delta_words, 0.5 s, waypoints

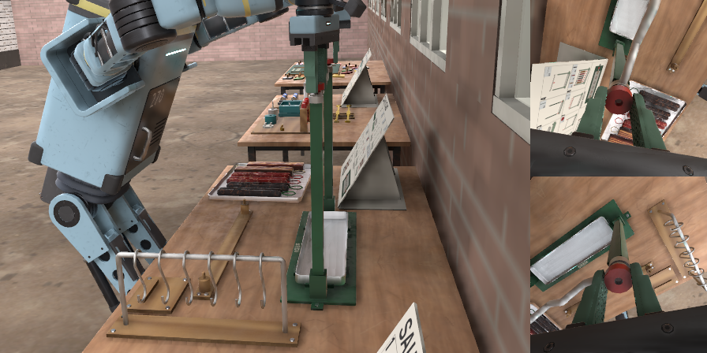R 86 146 1047, 0 100 0, -48 0 -88, 27. L 154 144 1496, 1 100 0, -100 1 3, 27. Base. Camera 576, -1 29 96, 100 4 0

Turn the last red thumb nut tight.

R left 1 down 1 cw 60 close 27 L left 1 near 1 cw 60 tipleft 1 close 27 B500500500
